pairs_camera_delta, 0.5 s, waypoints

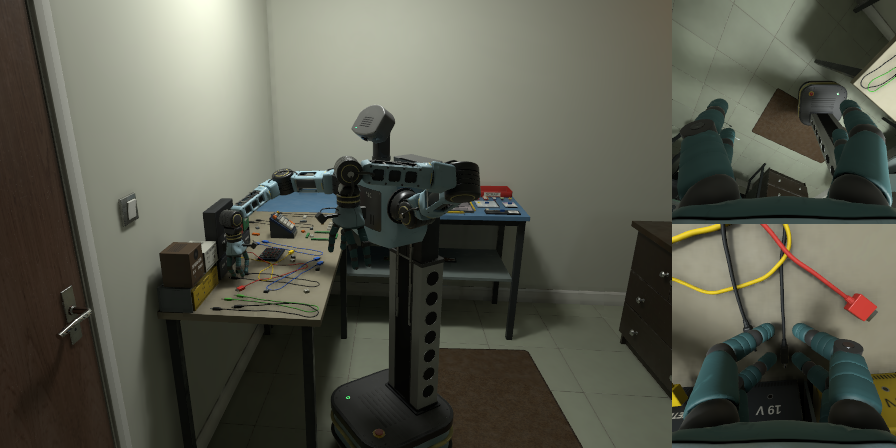R -381 190 1885, 9 95 30, -20 31 -93, 17, tips 19 -17 131, 19 16 131, -19 17 131, -19 -16 131. L 33 79 1237, 1 95 31, -46 -27 84, 112, tips 19 66 131, 19 -66 131, -19 -66 131, -19 66 131. Base. Camera 1600, -1 -95 -31

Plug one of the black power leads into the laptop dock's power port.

R: position x=+0 y=+15 z=+5 rotation rx=-0.3 ry=+0.7 rz=-0.1 grip=+1 thumb thumb_x=+0 thumb_y=+0 thumb_z=+0 index index_x=+0 index_y=+0 index_z=+0 middle middle_x=+0 middle_y=+0 middle_z=+0 ring ring_x=+0 ring_y=+0 ring_z=+0 | L: position x=+0 y=+0 z=+0 | base forward=+0 left=+0 turn_left=+0.0
